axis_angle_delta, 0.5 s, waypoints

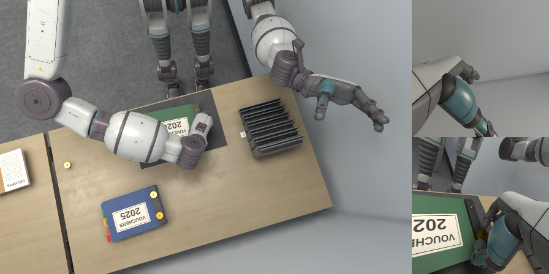R 455 32 46, -3 2 -100, -84 54 4, 14, tips 24 34 133, 26 82 135, 9 54 92. L 574 371 524, 81 -17 56, -22 -97 2, 119, tips 21 14 152, 30 -130 154, 6 -130 154. Base. Camera 703 12 1189, -19 3 -98, 13 99 1

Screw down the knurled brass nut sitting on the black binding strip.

right position: -0.1 0.1 0.0; rotation: -0.01 -0.01 -1.00 20.8; gripper: 0.7; thumb: 0.1 0.7 -0.2; index: 0.0 -0.7 -0.2; middle: 0.0 0.0 0.0
left position: 0.0 0.1 0.0; thumb: 0.0 0.0 0.0
base: 0.0 0.0 0.0
